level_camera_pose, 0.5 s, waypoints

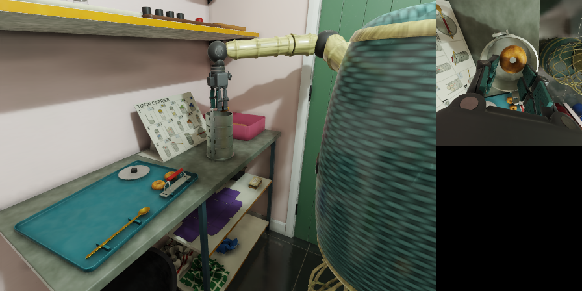R -2 221 1054, 0 100 0, 51 0 -86, 48. Base. Camera 471, -1 37 93, 100 3 0
R499555514500600500551500414048 B500500500

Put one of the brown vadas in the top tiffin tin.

R501567514500600500550500414046
